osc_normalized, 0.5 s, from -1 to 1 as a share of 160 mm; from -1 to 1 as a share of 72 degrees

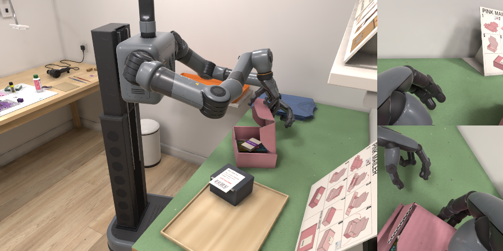R 536 45 209, -39 -9 -92, 92 4 -39, 81, tips 16 -3 124, 28 94 125, 6 96 125, -13 40 64. L 640 151 87, -19 -70 -69, -94 34 -8, 52, tips 17 -14 124, 27 -82 125, 6 -82 125, -13 -40 66. Base. Camera 460 -1123 741, -18 86 -49, 98 21 1

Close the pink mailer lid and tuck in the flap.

[0.000, 0.000, 0.000, 0.000, 0.000, 0.000, -0.39, 0.000, -0.023, -0.005, -0.001, 0.007, -0.005, 0.000, 0.016, -0.001, -0.001, 0.008, -0.017, -0.629, 0.187, 0.074, 0.077, -0.487, -0.351, 0.04, 0.005, -0.027, 0.000, -0.004, 0.019, 0.001, 0.000, 0.014, 0.000, 0.000, -0.008, 0.000, 0.000, 0.000, 0.000]
